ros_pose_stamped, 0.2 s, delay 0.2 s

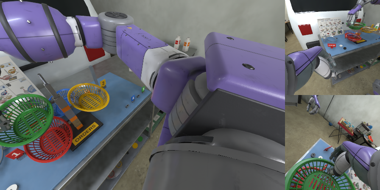R 532 -58 1016, 4 -5 -100, 27 96 -4, 28, tips 15 25 124, 24 68 125, 6 68 125, -10 40 66. L 309 333 947, -17 -47 -87, -94 34 0, 15, tips 15 -32 125, 24 -61 125, 7 -62 125, -10 -40 66. Base. Head -69 44. Camera 129 -77 1276, 27 -67 -69, -93 -37 0
right_pose: {position: {x: 0.5319, y: -0.0584, z: 1.0156}, orientation: {x: 0.135, y: 0.990, z: -0.023, w: 0.026}}
right_gripper: {position: 0.0282}
right_thumb: {thumb_x: 0.0151, thumb_y: 0.0250, thumb_z: 0.1242}
right_index: {index_x: 0.0239, index_y: 0.0682, index_z: 0.1251}
right_middle: {middle_x: 0.0064, middle_y: 0.0684, middle_z: 0.1253}
right_ring: {ring_x: -0.0100, ring_y: 0.0403, ring_z: 0.0659}
left_pose: {position: {x: 0.3092, y: 0.3334, z: 0.9474}, orientation: {x: 0.555, y: -0.791, z: 0.147, w: 0.212}}
left_gripper: {position: 0.0149}
left_thumb: {thumb_x: 0.0155, thumb_y: -0.0316, thumb_z: 0.1248}
left_index: {index_x: 0.0235, index_y: -0.0612, index_z: 0.1253}
left_middle: {middle_x: 0.0066, middle_y: -0.0617, middle_z: 0.1254}
left_ring: {ring_x: -0.0100, ring_y: -0.0399, ring_z: 0.0659}
base: {forward: 0.0000, left: 0.0000, turn_left: 0.000}
head: {pan: -1.196, tilt: 0.761}

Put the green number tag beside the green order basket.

right_pose: {position: {x: 0.5225, y: -0.0689, z: 1.0534}, orientation: {x: 0.152, y: 0.987, z: -0.026, w: 0.032}}
right_thumb: {thumb_x: 0.0152, thumb_y: 0.0253, thumb_z: 0.1238}
right_index: {index_x: 0.0239, index_y: 0.0692, index_z: 0.1251}
right_middle: {middle_x: 0.0060, middle_y: 0.0692, middle_z: 0.1259}
right_ring: {ring_x: -0.0100, ring_y: 0.0404, ring_z: 0.0661}
left_pose: {position: {x: 0.3093, y: 0.3332, z: 0.9474}, orientation: {x: 0.555, y: -0.791, z: 0.147, w: 0.212}}
left_gripper: {position: 0.0146}
left_thumb: {thumb_x: 0.0154, thumb_y: -0.0313, thumb_z: 0.1247}
left_index: {index_x: 0.0240, index_y: -0.0611, index_z: 0.1257}
left_middle: {middle_x: 0.0066, middle_y: -0.0610, middle_z: 0.1255}
left_ring: {ring_x: -0.0100, ring_y: -0.0399, ring_z: 0.0660}
